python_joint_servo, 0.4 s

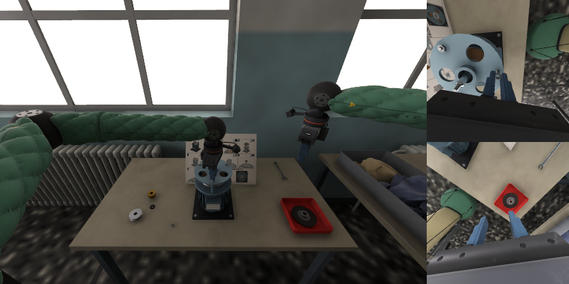R joints 115 65 -107 122 -78 90 6, 634 -329 372, 0 0 -100, 77 -64 0, 46. L joints 94 31 -95 116 92 -86 156, 649 -1 259, 0 0 -100, -95 31 0, 12. Torso joints 685. Base. Head 0 30. Camera 153 -3 709, 86 0 -51, 0 -100 0
right.servo_j([2.015, 1.134, -1.859, 2.131, -1.361, 1.569, 0.097])
right.gripper.move(0.046)
left.servo_j([1.647, 0.548, -1.662, 2.021, 1.598, -1.494, 2.726])
left.gripper.move(0.012)
torso.move(0.685)
base.move(0.000, 0.000, 0.000)
head.move(0.001, 0.525)

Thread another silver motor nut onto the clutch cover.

left.servo_j([1.636, 0.547, -1.668, 2.020, 1.584, -1.488, 2.726])
left.gripper.move(0.000)
head.move(-0.002, 0.526)
